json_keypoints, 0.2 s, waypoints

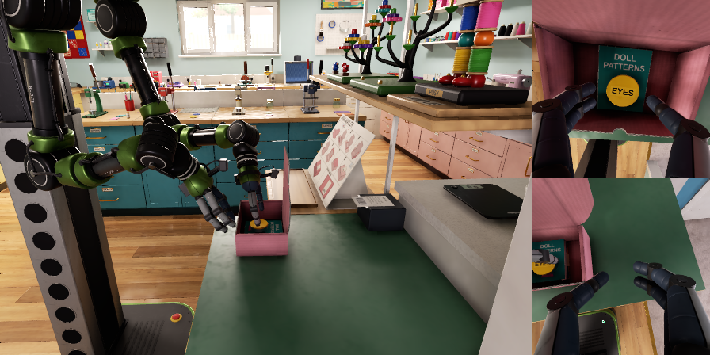R 447 -293 151, 56 -14 -82, -9 -99 11, 34, tips 0 -26 145, 12 25 146, -12 25 146. L 515 -111 74, 17 1 -99, -2 -100 -1, 71, tips 0 45 145, 12 -43 147, -12 -43 147. Base. Camera 519 -978 514, 3 94 -35, 100 -3 -1
{"right": {"points": [380.6, -276.4, 249.8, 449.5, -266.6, 148.4, 444.9, -319.8, 154.4], "thumb": [0.0, -26.2, 145.4], "index": [11.5, 24.5, 146.3], "middle": [-11.5, 24.7, 146.4]}, "left": {"points": [495.6, -111.5, 192.5, 514.4, -155.8, 73.6, 516.5, -65.3, 74.7], "thumb": [0.0, 44.5, 145.3], "index": [11.5, -43.1, 146.8], "middle": [-11.5, -43.0, 146.5]}, "base": [0.0, 0.0, 0.000]}

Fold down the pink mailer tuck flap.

{"right": {"points": [380.1, -275.9, 250.1, 449.1, -266.2, 148.7, 444.4, -319.7, 154.8], "thumb": [0.0, -26.3, 145.4], "index": [11.5, 25.4, 146.2], "middle": [-11.5, 25.3, 146.2]}, "left": {"points": [467.8, -76.9, 224.3, 494.8, -122.5, 107.5, 497.0, -31.7, 107.8], "thumb": [0.0, 44.4, 145.5], "index": [11.5, -43.5, 146.8], "middle": [-11.5, -42.8, 146.5]}}
